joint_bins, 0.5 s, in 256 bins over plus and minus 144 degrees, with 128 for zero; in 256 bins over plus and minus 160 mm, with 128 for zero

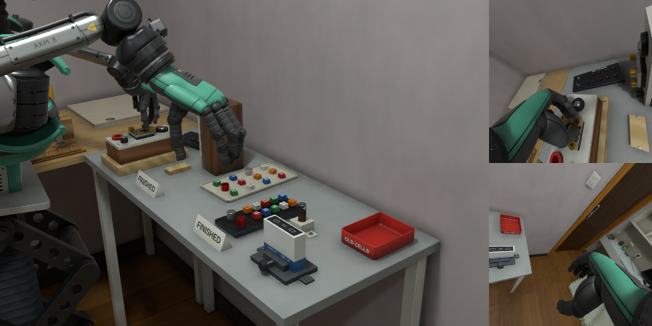R joints 84 138 -54 139 90 -74 48, 261 -479 343, 1 -1 -100, 77 -63 2, 60, tips 15 9 124, 21 84 125, 4 84 125, -12 85 122, -27 87 109. L joints 99 79 -108 127 45 -83 103, 439 341 132, 1 -2 -100, -68 -73 1, 24, tips 15 -27 124, 24 -66 125, 6 -67 126, -10 -40 66, -21 -39 60. Torso joints 264. Base. Camera -43 -1186 645, 43 82 -39, 88 -47 -3

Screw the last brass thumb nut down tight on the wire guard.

128 128 128 128 128 128 128 161 128 128 128 128 128 128 128 128 128 128 128 128 128 128 128 123 112 135 109 149 105 170 65 128 128 128 128 128 128 128 128 128 128 128 128 128 128 128 128 128 128 128
